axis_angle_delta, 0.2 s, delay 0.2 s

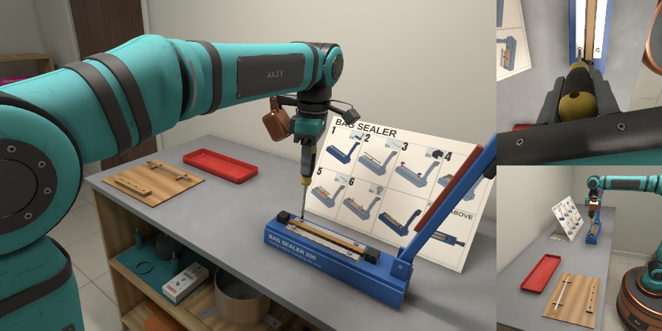R 608 -185 221, 1 -2 -100, -100 4 -1, 31. Base. Camera -42 -281 518, 85 32 -42, 36 -93 2

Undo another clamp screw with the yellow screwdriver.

position: 0.0 -0.1 -0.1; rotation: 0.00 0.01 1.00 58.8; gripper: 0.0
base: 0.0 0.0 0.0
